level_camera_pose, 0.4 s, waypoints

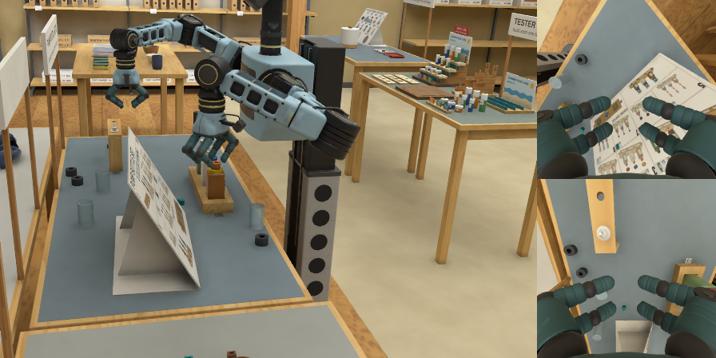R -430 505 1911, 2 100 0, 97 -1 26, 24, tips 19 -20 109, 19 20 110, -19 21 109, -19 -20 109. L -111 479 1332, 0 100 0, -56 0 -83, 33, tips 19 25 109, 19 -25 109, -19 -24 109, -19 25 109. Base. Camera 728, 2 35 94, 100 -5 0
R392626728502600500597499526024t500500500i500500500m500500500r500500500 L472620583500600500444500417033t500500500i500500500m500500500r500500500 B500500500

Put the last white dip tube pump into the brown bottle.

R379630736500600500597500526024t500499500r500501500 L472620583500600500444500417034
